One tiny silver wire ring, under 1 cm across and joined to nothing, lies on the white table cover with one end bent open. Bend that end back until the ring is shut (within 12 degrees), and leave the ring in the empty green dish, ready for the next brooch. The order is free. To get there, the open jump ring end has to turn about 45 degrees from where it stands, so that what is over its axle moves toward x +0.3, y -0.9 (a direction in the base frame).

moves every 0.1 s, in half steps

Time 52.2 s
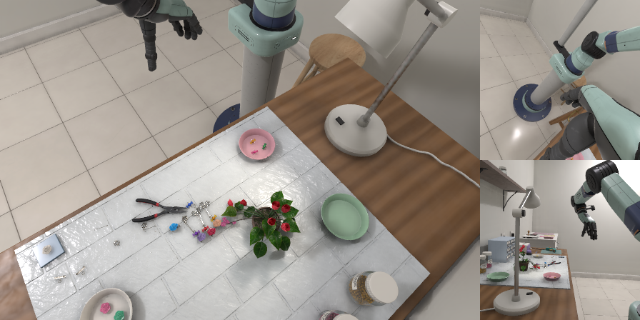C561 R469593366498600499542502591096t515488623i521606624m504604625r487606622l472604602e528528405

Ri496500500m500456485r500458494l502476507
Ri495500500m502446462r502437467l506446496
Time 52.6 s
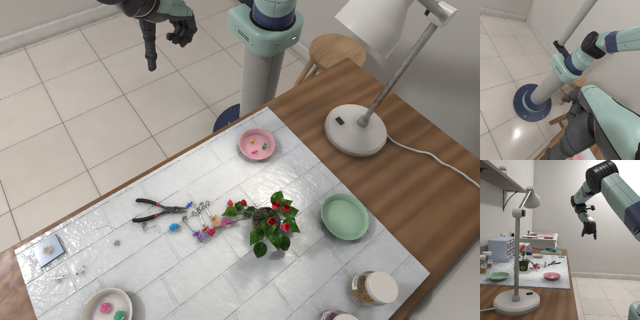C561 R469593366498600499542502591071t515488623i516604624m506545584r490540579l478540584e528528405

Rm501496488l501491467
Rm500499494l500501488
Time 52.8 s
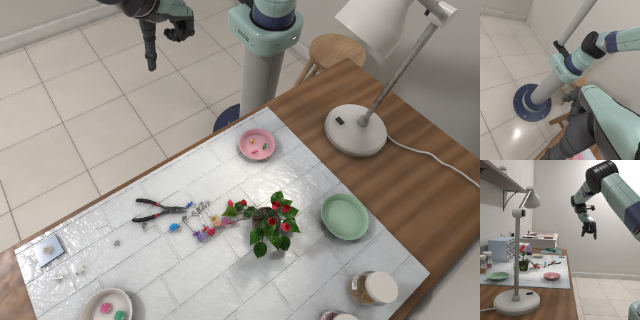C561 R469593366498600499542502591071t515488623i515605624m506543578r490540571l478538564e528528405

Rt500501500i500499500m500500496r500500495l501501494
R500500500499494502500t500512501i500489501
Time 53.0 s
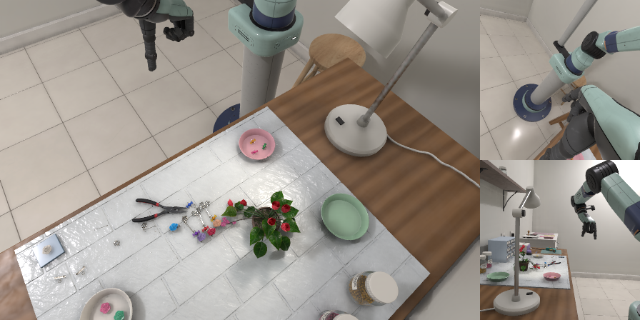C561 R469593366498600499542502591069t515489623i515604624m506544575r490540568l479539561e528528405

R500502500496482502500t500515501i500487501
R500504500493470505500t500513498i500485494
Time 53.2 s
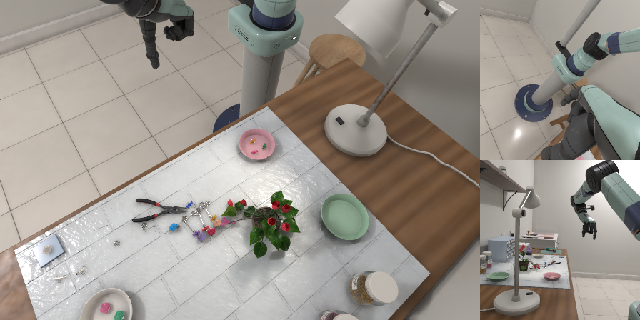C561 R469594366497600498538503592052t515501624i515593625m506544575r490540566l479539560e529527406

R501508498491458505500t500511492i500486486
R502510497491452508500t501512484i501488484
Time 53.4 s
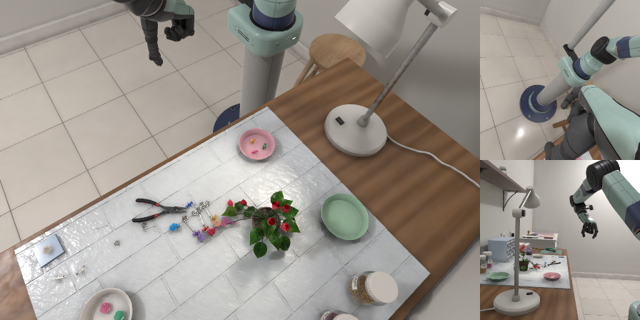C561 R469594366496600495528506596039t516509619i516581614m506544575r490540566l479539559e531526407

R504512495491448508500t500510486i501490490
R505512494491446511500t500511491i501490496
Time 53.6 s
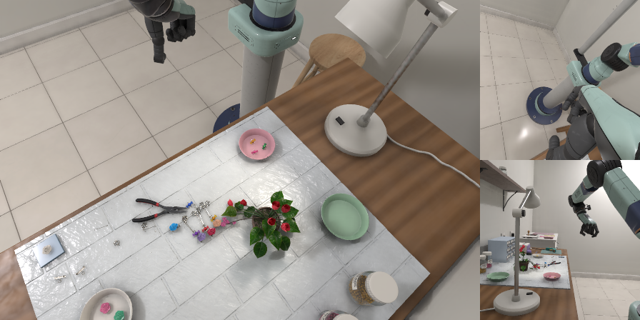C561 R469595365495600492515509599029t516516609i516575608m506544575r490540566l479539559e534524409

R505514491491446511500t501511496i501491499
R504514488490446513500t501510499i501488500
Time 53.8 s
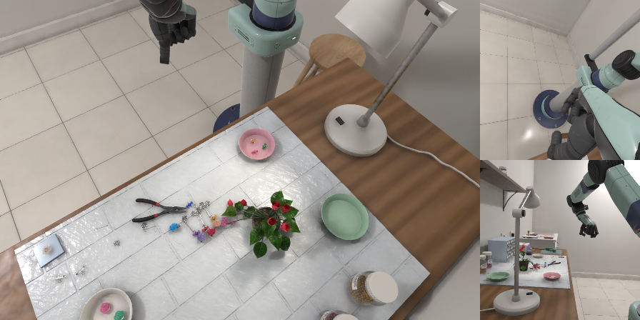C561 R469596365493599489500511599018t517523607i517569608m506544575r490540566l479539559e536522412

R504514485490448513500t501509499i501489500
R505516484492448514500i501495500
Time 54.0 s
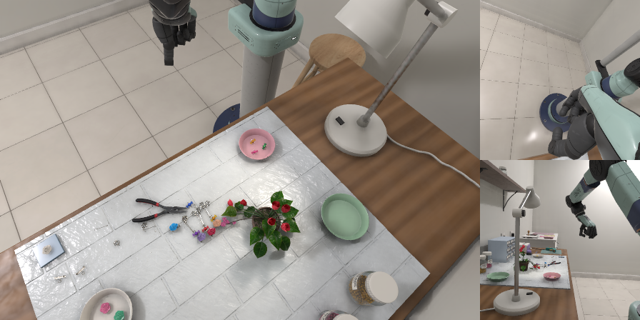C561 R469597363492599485486514598009t517528606i518561608m506544575r490540566l479539559e539520414

R508516481493448515500t501506500i501496500
R507518478492448517500t500506500i500498500
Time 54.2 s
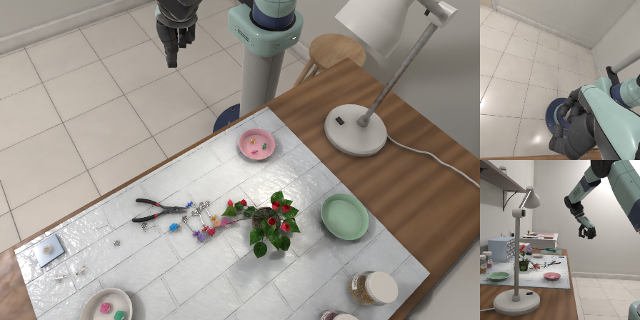C561 R470599362490598482473515595005t518532607i518560608m506544575r490540566l479539559e541518417

R509518476492448517500t500497500i501496499m500500499r500501499
R508520473494448518500t500499500i500499500m500500499r500501500
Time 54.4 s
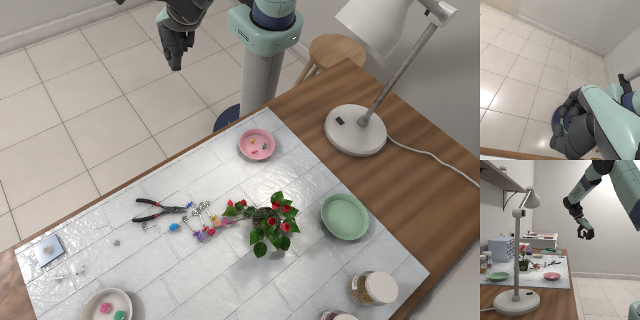C561 R470600360489597478459515590004t517531606i519558608m506544574r490540566l479539559e543516419

R508520473494448518500t500498499i500499499
R508520471494448521500t500503499i500497499m500500499r500500499l500501499
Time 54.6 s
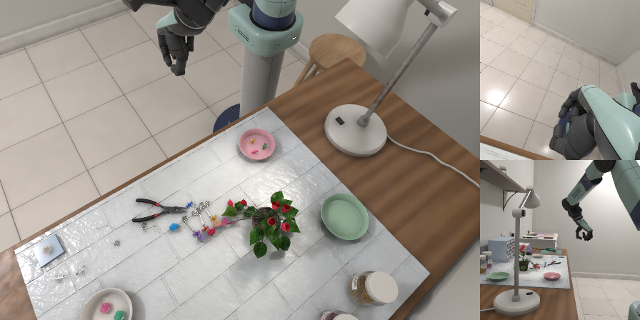C561 R471602358487596476447514583004t517531606i519558607m506544574r490540566l479539559e545515421

R509520469494448521500t500501500i500499500m500500501r499500500l500501500
R509522466494450521500t500502499i500498499m500500499r500500499l500500499
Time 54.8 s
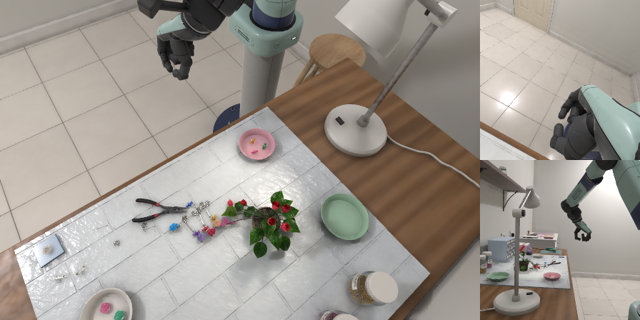C561 R471603355486595472435512575002t517533606i519557607m506543574r490540565l479540559e547514423

R510522465496450522500t500502501i500502501m500500501r500500501l500500501
R511524463494450523500
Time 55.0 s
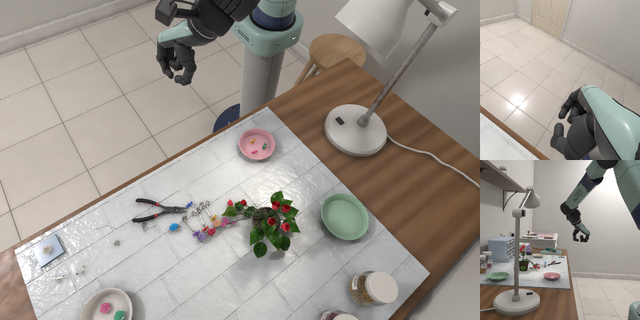C561 R472605352484594469425509566001t518534606i519558608m506543574r490540566l479539559e549514424

R512522461494450523500l500500501e520498510
R511524460496450525500e521500506
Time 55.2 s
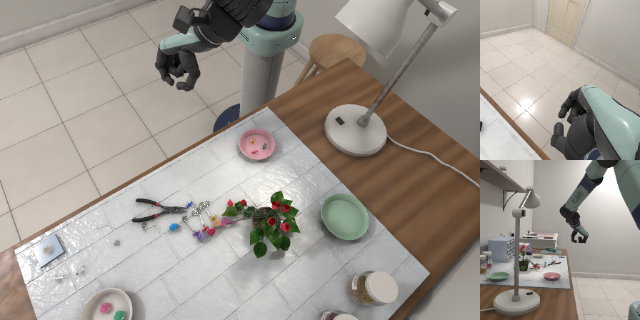C561 R472606349483592466417505555001t518535607i519559608m506543574r490540566l479539560e551514425

R512524459496452525500
R510524457497452526500
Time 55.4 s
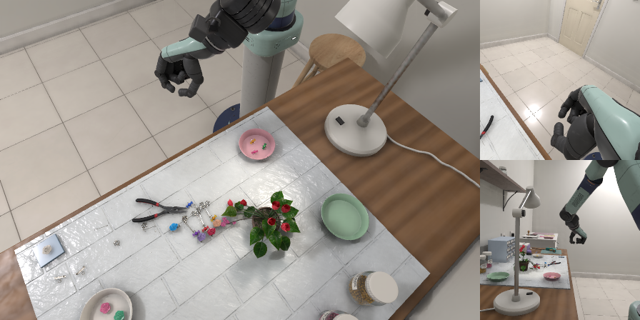C561 R473608346481591463410500544001t518535607i519559608m506543574r490540566l479539560e552514425

R513524457496452528500
R512524456496452528500
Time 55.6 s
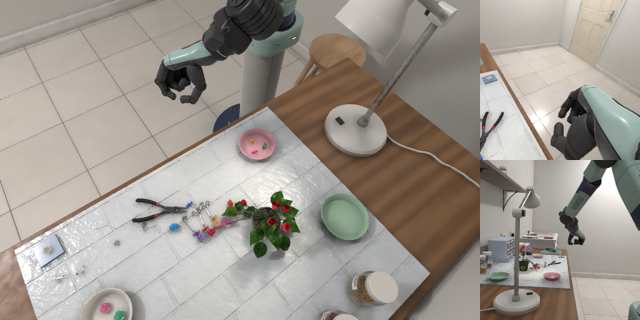C561 R474610343480589460406494533001t518535607i519559608m506543574r490540566l479539560e555515424

R513524454496452528500
R513524454498454529500
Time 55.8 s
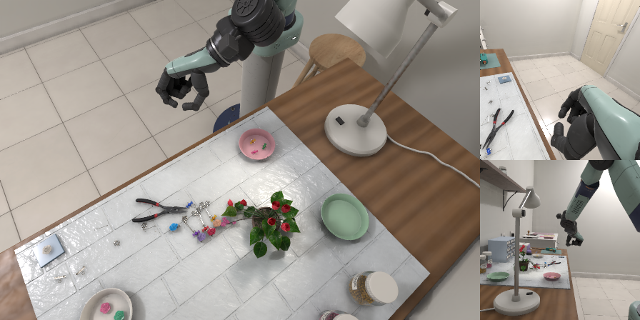C561 R475612339479587456403487521001t518535607i519559608m506543574r490540566l479539560e558517423

R513524454499454530500
R513524451498456532500
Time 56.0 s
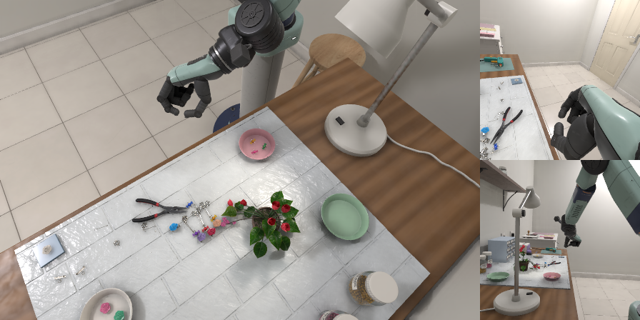C561 R476613335477586454403479509001t518535607i519559608m506543574r490540566l479539560e564520420

R511524453498456532500
R511522453498456532500
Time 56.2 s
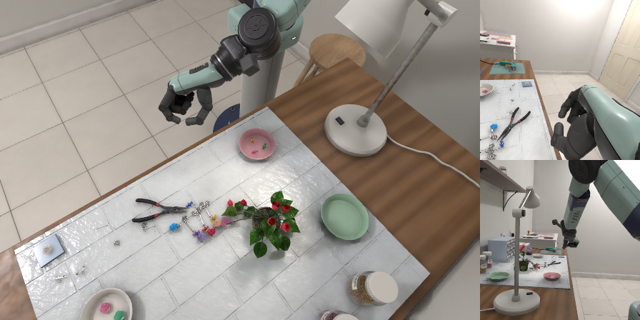C561 R476615332476583450404471498001t518535607i519559608m506543574r490540566l479539560e572528415

R513520454501458531500e657710430
R516518454500458533500e639736436
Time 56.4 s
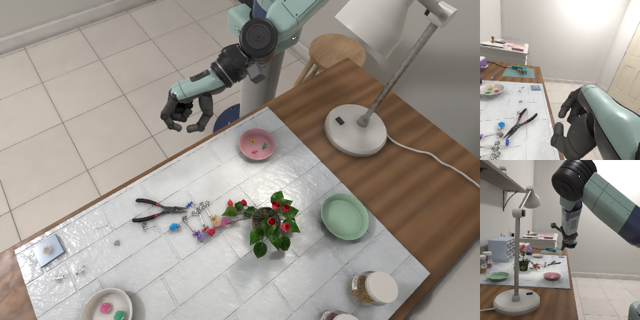C561 R477617328475582448408464488001t518535607i519559608m506543574r490540566l479539560e584541409

R515516451501458534500e610752447
R515514451500456536500e579758458
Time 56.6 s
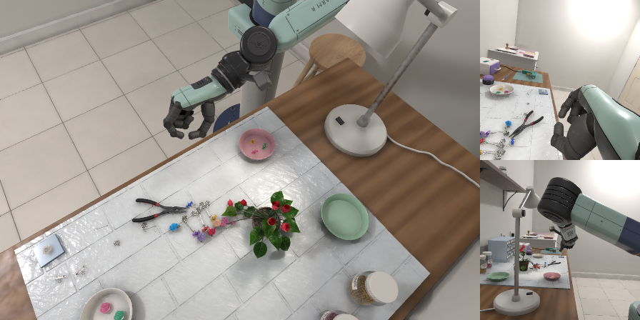C561 R478618325474580446413456478001t518535607i519559608m506543574r490540566l479539560e594559405

R514514450499456537500
R514516450499458537500
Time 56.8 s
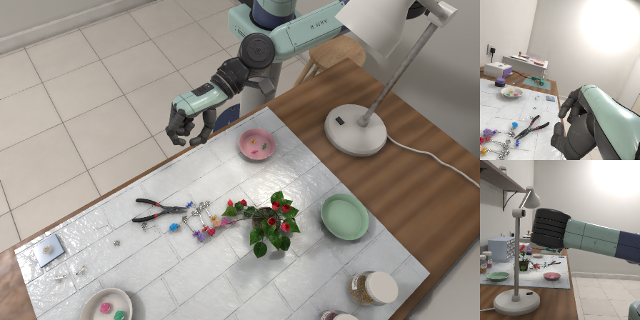C561 R479619321472577443421448468001t518535607i519559608m506543574r490540566l479539560e599578402

R514518450500458538500
R513516451500460538500
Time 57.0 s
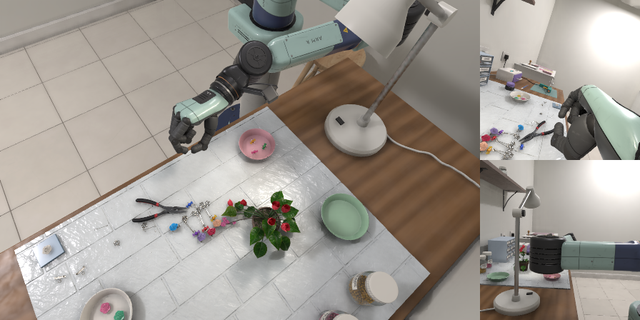C561 R480620317471575440430441460001t518535607i519559608m506543574r490540566l479539560e599595400

R513518454503460538500e466674498
R512516456503460538500e460636499
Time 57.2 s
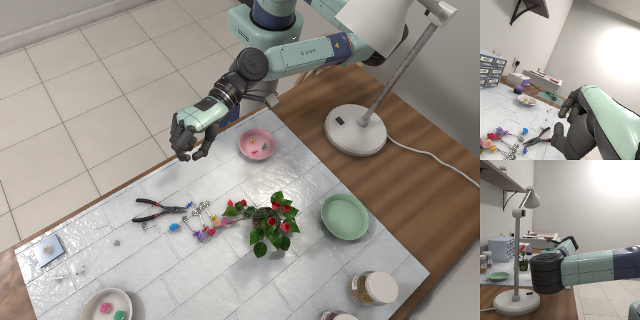C561 R481621313470572438441435453001t518535607i519559608m506543574r490540566l479539560e597610400

R510516457502462540500e458600495
R511514460502464540500e461574495
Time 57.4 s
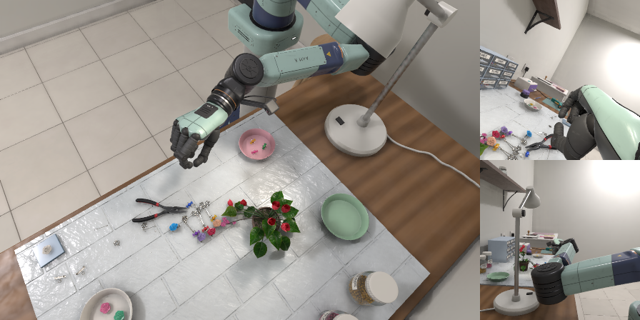C561 R482622310469570435453430447001t518535607i519559608m506543574r490540566l479539560e594618400

R508510463502468537500e462556493
R507508472502474530500e469540494
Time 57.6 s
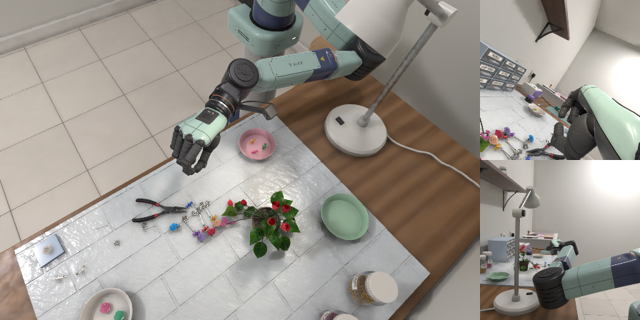C561 R482623307468567433465426443001t518535607i519559608m506543574r490540566l479539560e591623399

Re479524494
hold
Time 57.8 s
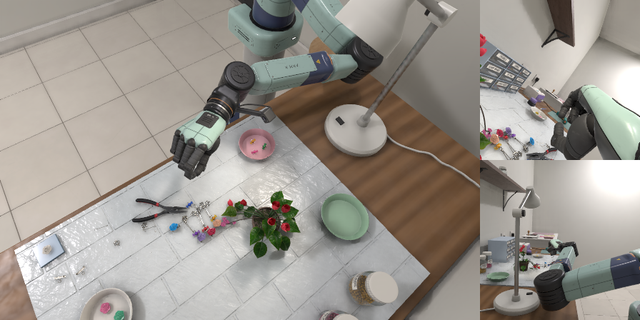C561 R483623306468566432471425441001t518535607i519559608m506543574r490540566l479539560e589625399

hold
hold
hold
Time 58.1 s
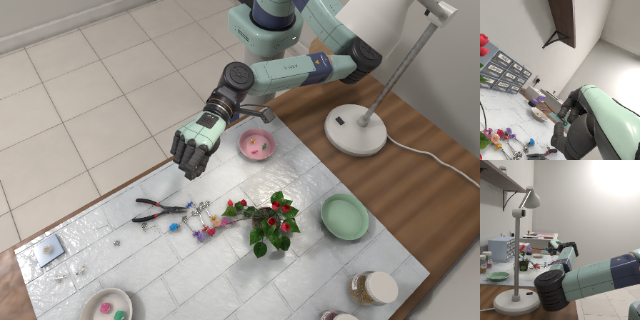C561 R483623305468565432472424441001t518535607i519559608m506543574r490540566l479539560e589626399

Re501494498
Re510458490
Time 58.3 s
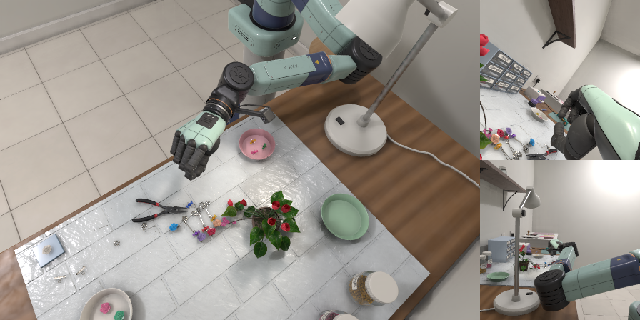C561 R483623305468565432472424441001t518535607i519559608m506543574r490540566l479539560e589626399

Re516416482
Re519380476
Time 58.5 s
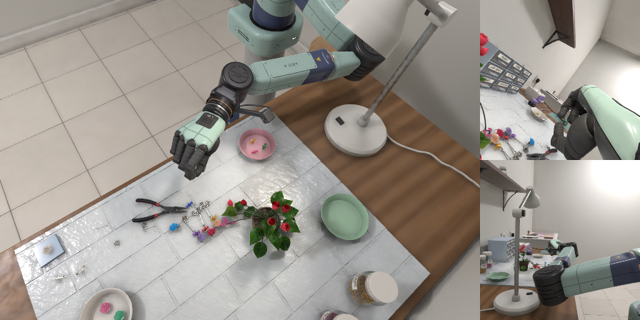C561 R483623305468565431472424441001t518535607i519559608m506543574r490540566l479539560e590622398

Re513360477
Re503352477
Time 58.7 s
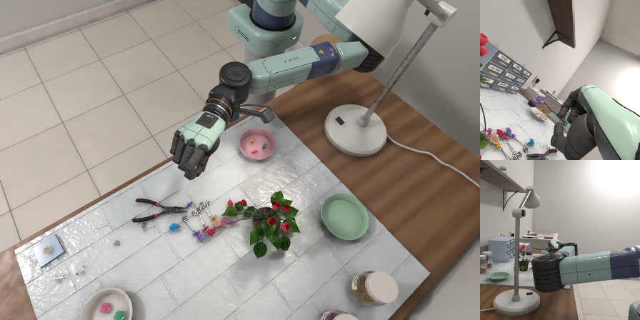C561 R482623305468565431472424441001t518535607i519559608m506543574r490540566l479539560e591612396

Re493348479
Re481348482
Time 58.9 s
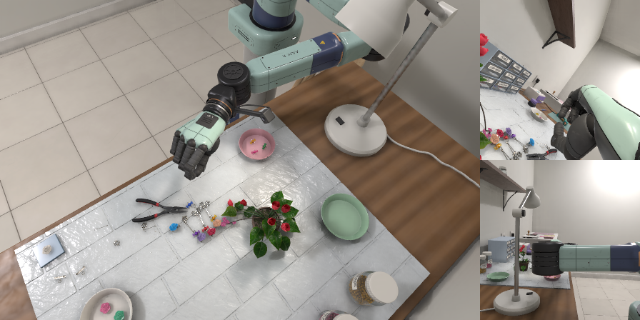C561 R482623305468565431472424441001t518535607i519559608m506543574r490540566l479539560e591601394

Re470348487
Re459350491
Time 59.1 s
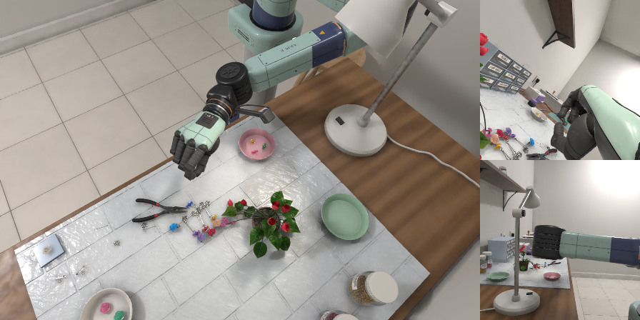C561 R482624305468565431472424441001t518535607i519559608m506543574r490540566l479539560e590590393

Re448352495
Re436356498
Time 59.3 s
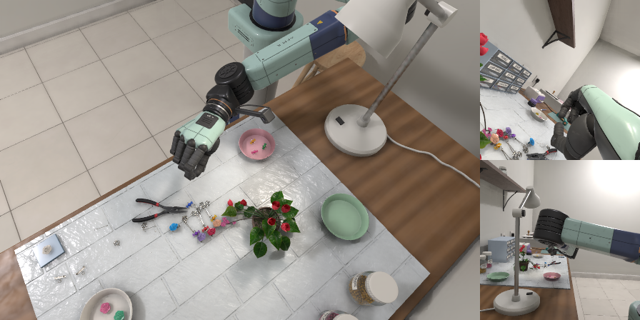C561 R482624306467565432472424441001t518535607i519559608m506543574r490540566l479539560e586579393

R503500500500498500500e426362503
Re417370506
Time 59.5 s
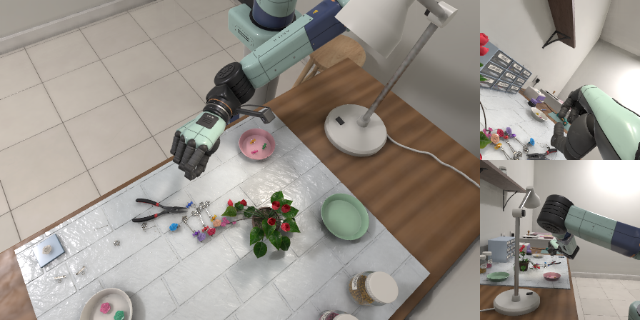C561 R482624306467565431472424441001t518535607i519559608m506543574r490540566l479539560e581568393

Re409378510
R501498498e400384514
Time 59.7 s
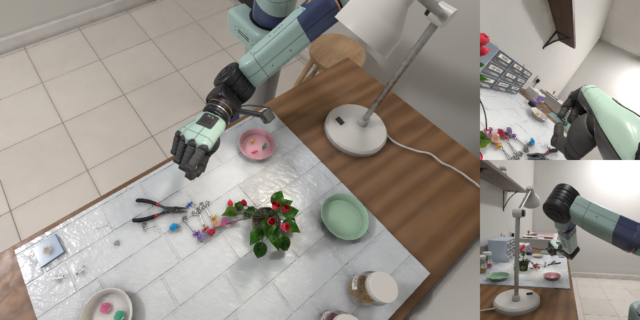C561 R482624306468565431472424441001t518535607i519559608m506543574r490540566l479539560e575559393

Re395394517
Re391402519
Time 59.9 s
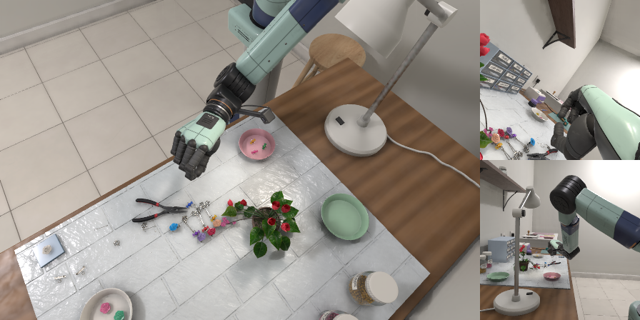C561 R482624305467565431472424441001t518535607i519559608m506543574r490540566l479539560e567550394

Re389414522
Re386424525
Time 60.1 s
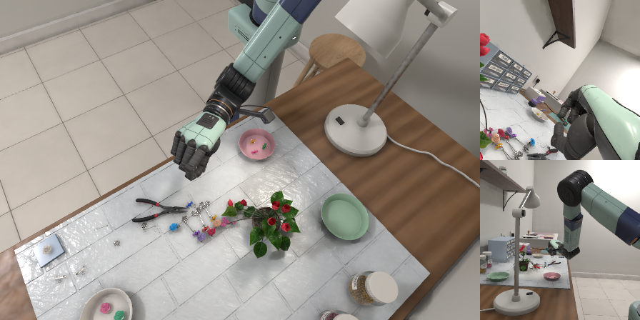C561 R483624305467565431472424441001t518535607i519559608m506543574r490540566l479539560e559544395

Re383432526
Re384442528
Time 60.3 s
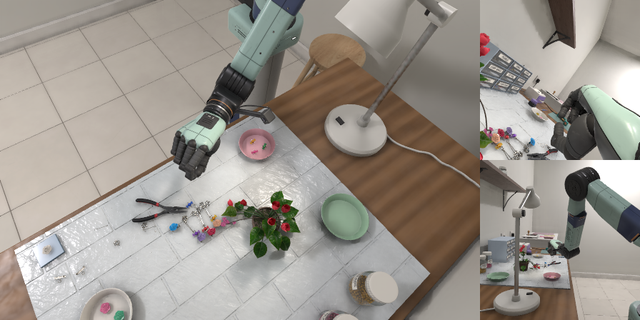C561 R483624305467565431472424441001t518535607i519559608m506543574r490540566l479539560e551538397

Re383452530
R501496498e391462529
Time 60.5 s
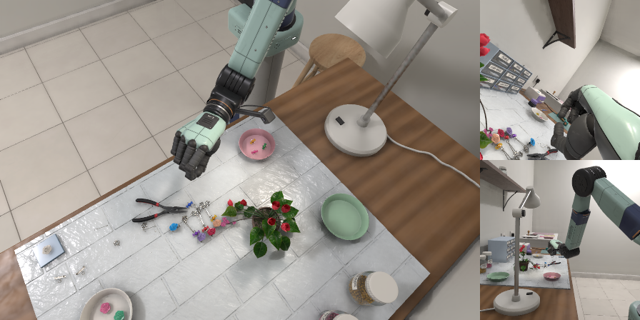C561 R483624305467565432472424441001t518535607i519559608m506543574r490540566l479539560e542534399

Re422474522
hold
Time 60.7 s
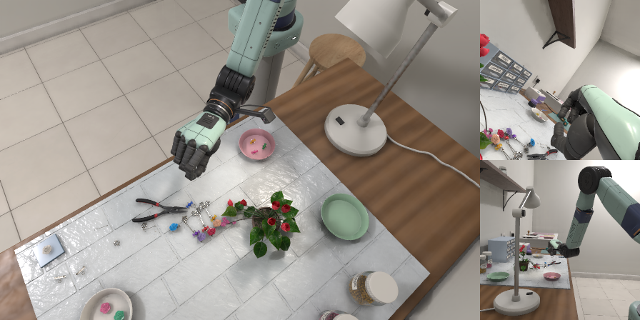C561 R483623305467565432472424441001t518535607i519559608m506543574r490540566l479539560e534532401

hold
hold
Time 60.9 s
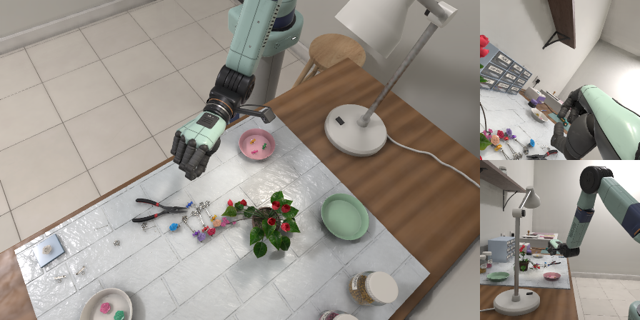C561 R483623305468565431472424441001t518535607i519559608m506543574r490540566l479539560e532531402

hold
hold
R498512496513500493500
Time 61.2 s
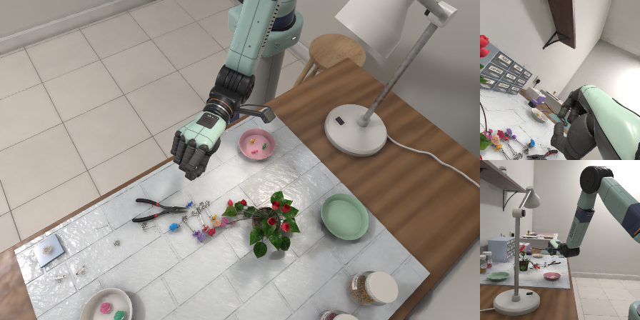C561 R483623305468565431472424441001t518535607i519559608m506543574r490540566l479539560e532531402

R495524491528502487500
R491534485542502479500
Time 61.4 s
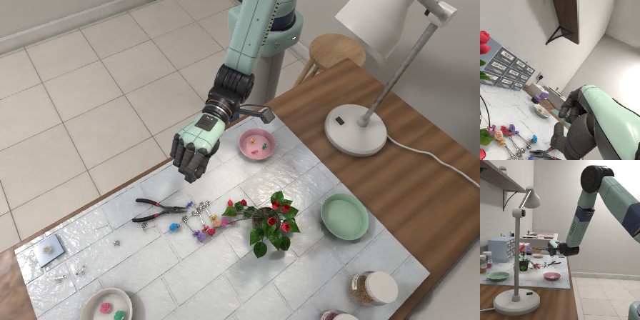C561 R482626305470571437469430436001t518535607i519559608m506543574r490540566l479539560e532531402

R491538483548504477500
R491540483550504475500
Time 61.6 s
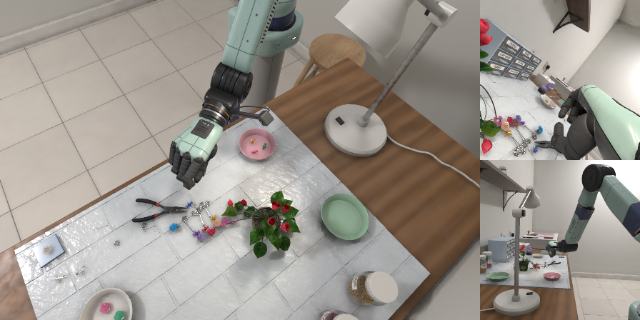C561 R482629304474580446465441428001t518535607i519559608m506543574r490540566l479539560e531530403

R491540483550504475500
R491542483550502475500
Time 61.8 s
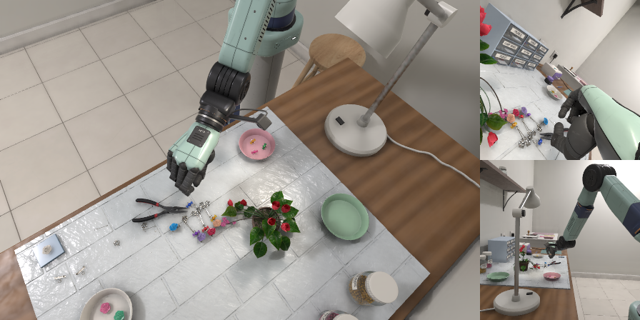C561 R481633303479588458461453421001t518535607i519559608m506543574r490540566l479539560e531529404

R491542483550502475500
R491542483550502475500
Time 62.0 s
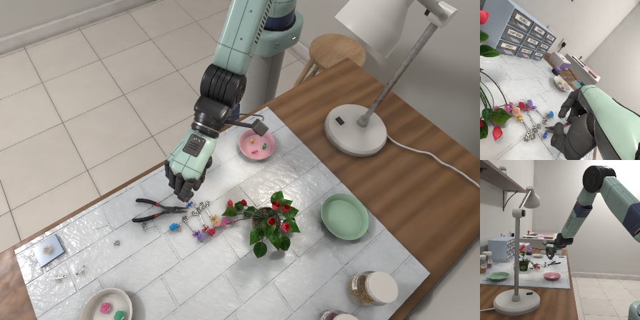C561 R481636302485594469458466416001t518535607i519559608m506543574r490540566l479539560e529530403

R489542481550504475500
R491544483550504475500
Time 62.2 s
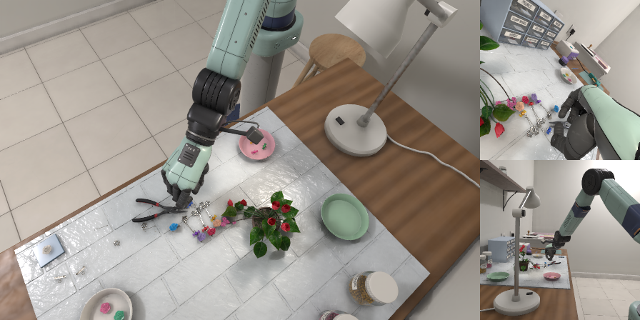C561 R480640301491598482455480413001t518535607i519559608m506543574r490540566l479539560e527532401

R491542483546502477500
R493532489534502483500
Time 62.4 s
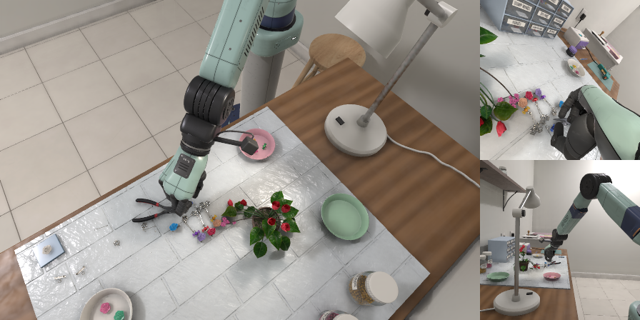C561 R480643300497600494454493412001t518535607i519559608m506543574r490540566l479539560e526536399

hold
hold
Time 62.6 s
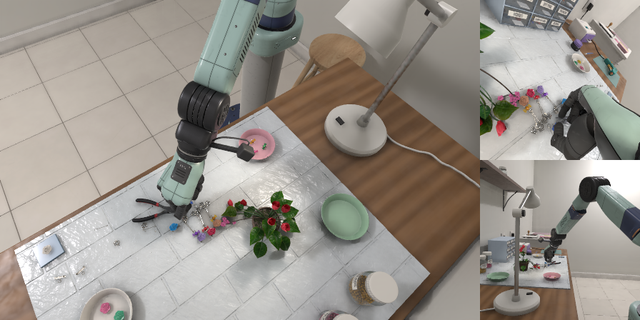C561 R480644300499600499453499412001t518535607i519559608m506543574r490540566l479539560e524538397

hold
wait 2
R502516501500502500500
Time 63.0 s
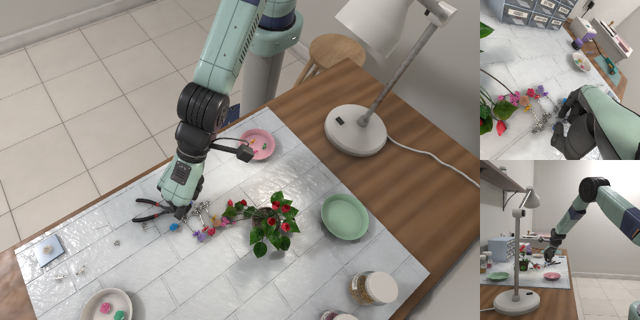C561 R480645300500600500453500412001t518535607i519559608m506543574r490540566l479539560e524539396

R502530504
R503538505500504500500
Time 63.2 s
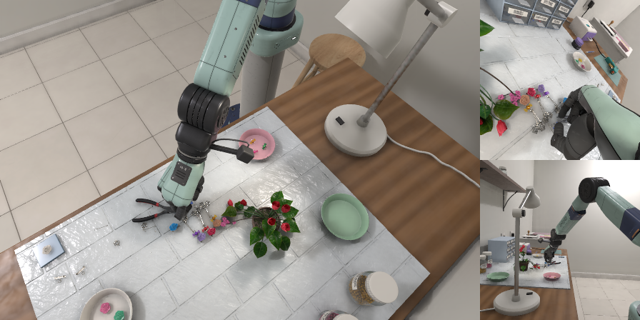C561 R480646300500600500453500412001t518535607i519559608m506543574r490540566l479539560e524539396

R502534504
R502526501
